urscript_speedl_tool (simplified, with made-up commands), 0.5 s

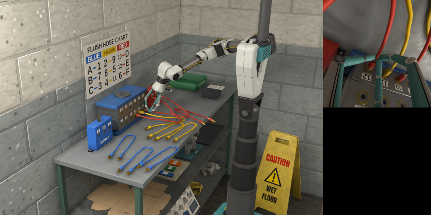R -70 974 2323, -35 94 2, -42 -14 -90, 4, tips 0 -11 198, 6 4 198, 0 6 196. Base. Camera 1027, 0 38 93, 100 -1 0

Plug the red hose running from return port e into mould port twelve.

speedl(in_tool([-0.024, 0.002, 0.004, 0.00, -0.01, -0.01]), a=5)
rq_move(169)
set_thumb([0.000, 0.000, 0.000])
set_index([0.000, 0.000, 0.000])
set_middle([0.000, 0.000, 0.000])
set_base([0.000, 0.000, 0.000])
